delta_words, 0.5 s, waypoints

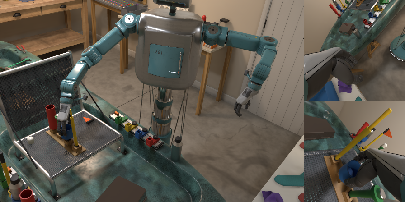R -375 963 1136, 3 100 -3, -22 -3 -98, 55, tips 15 11 125, 24 81 125, 6 81 125. L 519 818 1187, 25 95 19, 76 -31 58, 40, tips 15 -19 124, 24 -74 125, 6 -74 126. Base. Camera 1066, 4 55 83, 100 -6 0

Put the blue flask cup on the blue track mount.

R left 1 up 26 away 1 tipaway 0 close 15t501513499i500494499m500493498 L right 0 tipaway 0 close 1t500499500i500500500m500501500 B500500500
